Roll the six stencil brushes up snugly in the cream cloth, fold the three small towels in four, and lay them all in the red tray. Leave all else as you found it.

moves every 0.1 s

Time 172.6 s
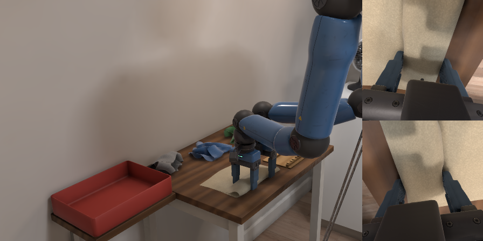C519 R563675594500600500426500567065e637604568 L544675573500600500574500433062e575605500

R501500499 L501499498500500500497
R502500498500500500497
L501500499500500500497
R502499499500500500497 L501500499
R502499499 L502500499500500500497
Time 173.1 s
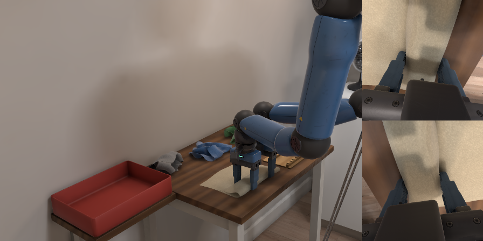C519 R563675593500600500426500567056e638605567 L545675572500600500574500433056e575605499

R501500499500500500497
R501500498 L501500499500500500497
R501500498500500500497 L501500499
L501499499500500500497
R500499500500500500497
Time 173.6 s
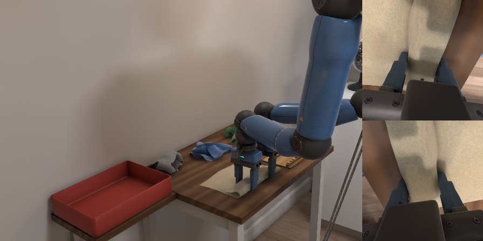C519 R564675593500600500426500567050e639605567 L545675572500600500574500433049e576605499

L500500500500500500497
R500500500500500500497
R500500500500500500496
L500500500500500500497
hold
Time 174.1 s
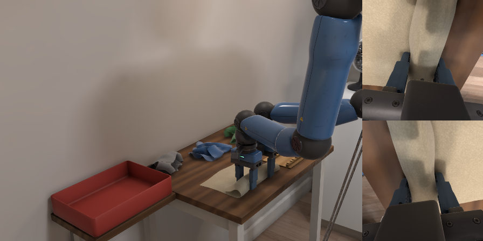C519 R564675593500600500426500567043e639605567 L545675572500600500574500433043e576605499

R500500500
hold
hold
R501500500500500500497
R501500499 L501500499500500500497
